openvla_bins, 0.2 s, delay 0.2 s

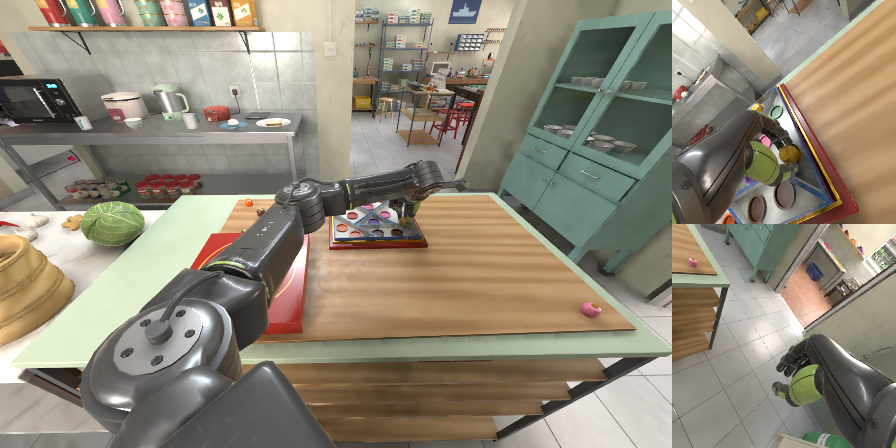R 504 328 -23, 0 80 60, 87 -30 40, 15, tips 15 32 125, 21 62 125, 4 62 125, -12 62 122, -27 64 109. L 218 -14 729, -1 79 61, 3 61 -79, 24, tips 15 -25 125, 24 -64 125, 6 -64 125, -10 -40 65, -22 -39 58. Base. Head 46 37. Camera 477, 0 -80 -60

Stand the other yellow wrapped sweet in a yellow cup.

128 128 128 128 128 128 39 128 128 128 128 128 128 128 128 128 128 128 128 128 128 128 128 128 128 128 128 128 87 128 129 128 128 127 128 128 127 128 128 128 128 128 128 128 128 128 128 128 128
